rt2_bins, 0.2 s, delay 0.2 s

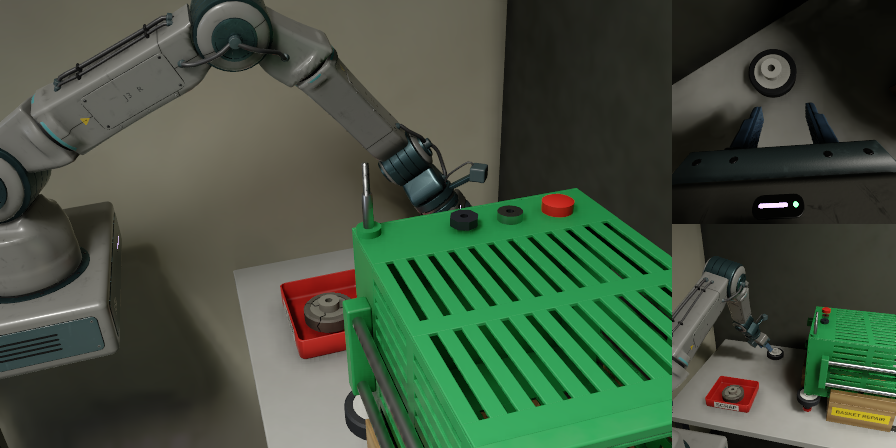R 755 -85 104, 49 -30 -82, -51 -86 1, 52. Base. Camera 307 -927 691, 20 86 -47, 96 -27 -7

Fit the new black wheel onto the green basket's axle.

0 149 122 123 129 128 126 135 128 128 128
